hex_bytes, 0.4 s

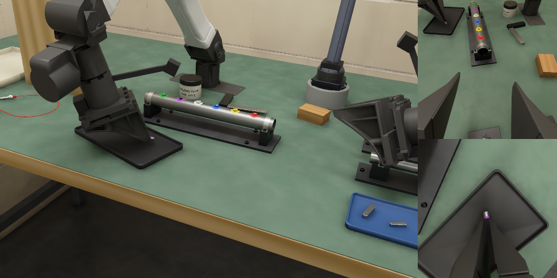R -102 364 685, 29 95 7, 28 -1 -96, 8. L 253 280 649, -75 45 49, 62 19 76, 75. Camera 1189, 2 47 88, 100 -4 0

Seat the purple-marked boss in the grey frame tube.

88E7D46E77DF63876CF1A800800800800800800000
